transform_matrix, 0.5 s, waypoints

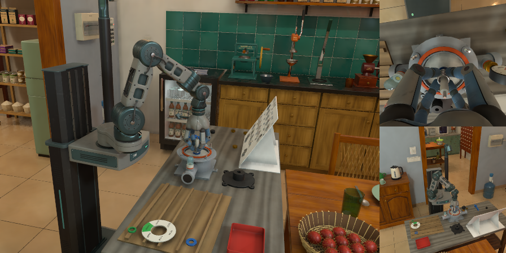R 414 133 112, 0 0 -100, 73 68 0, 23, tips 0 -20 157, 22 0 157, 0 22 157, -20 0 157. Base. Camera 816 -1187 705, -30 89 -34, 94 33 3
matrix: -0.684 0.730 -0.003 0.414 0.730 0.684 0.000 0.133 0.002 -0.002 -1.000 0.112; gripper: 0.023; thumb: 0.000 -0.020 0.157; index: 0.022 0.000 0.157; middle: 0.000 0.022 0.157; ring: -0.020 0.000 0.157
base: 0.000 0.000 0.000

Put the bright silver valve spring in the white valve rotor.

matrix: -0.685 0.729 -0.001 0.414 0.729 0.685 0.003 0.133 0.003 0.001 -1.000 0.109; gripper: 0.027; thumb: 0.000 -0.024 0.157; index: 0.026 0.000 0.157; middle: 0.000 0.025 0.157; ring: -0.023 0.000 0.157
